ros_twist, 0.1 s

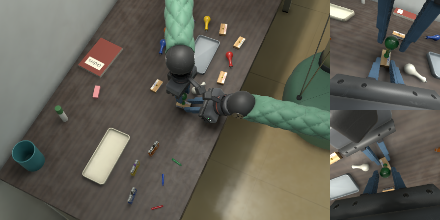R 640 -605 856, 0 0 -100, 98 -21 0, 34. L 641 -580 799, 0 -84 -54, -100 0 0, 24. Camera 1245 -334 2022, -40 -23 -88, -37 93 -8

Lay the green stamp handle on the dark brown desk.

right_twist: {linear: {x: -0.001, y: -0.001, z: 0.000}, angular: {x: 0.01, y: -0.04, z: -0.13}}
right_gripper: {position: 0.025}
left_twist: {linear: {x: -0.001, y: -0.001, z: 0.000}, angular: {x: 0.00, y: 0.00, z: 0.00}}
left_gripper: {position: 0.001}
